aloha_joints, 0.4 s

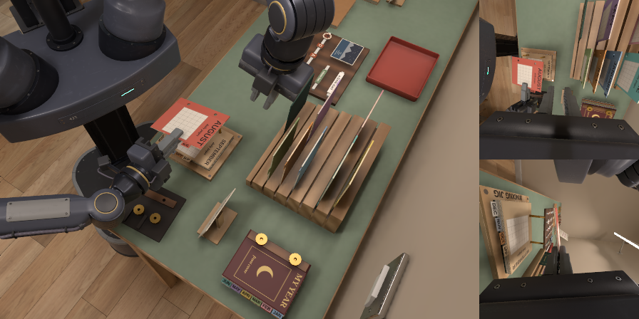R joints 38 96 55 97 -14 46 -26, 354 98 926, -39 91 -11, -21 2 98, 2. L joints 0 29 1 83 -15 80 -59, 473 240 1083, -20 -9 -98, 89 40 -22, 18. Torso joints 583. Base. Camera 827 -41 1654, -41 26 -87, 56 83 -1
[0.005, 0.511, 0.014, 1.447, -0.261, 1.399, -1.031, 0.16, 0.662, 1.670, 0.966, 1.687, -0.245, 0.796, -0.449, 0.02, 0.583, 0.000, 0.000, 0.000]

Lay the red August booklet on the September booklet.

[-0.022, 0.410, -0.007, 1.560, -0.374, 1.203, -0.994, 0.16, 0.636, 1.674, 0.889, 1.649, -0.206, 0.794, -0.356, 0.00, 0.583, 0.000, 0.000, 0.000]
